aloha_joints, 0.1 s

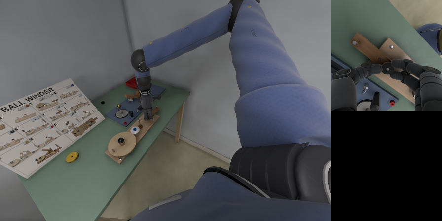R joints 115 37 -119 124 -68 9 14, 624 -168 36, 0 1 -100, -94 35 1, 17, tips 0 -21 158, 15 19 160, -15 18 160. Torso joints 588. Base. Camera 129 -42 577, 63 -32 -70, -45 -89 0
[2.011, 0.654, -2.077, 2.169, -1.189, 0.161, 0.240, 0.11, 0.000, -0.021, 0.158, 0.015, 0.019, 0.160, -0.015, 0.018, 0.160, 0.588, 0.000, 0.000, 0.000]

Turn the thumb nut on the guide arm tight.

[1.998, 0.662, -2.059, 2.170, -1.205, 0.157, 0.650, 0.01, 0.000, -0.007, 0.150, 0.015, 0.007, 0.154, -0.015, 0.007, 0.154, 0.589, 0.000, 0.000, 0.000]
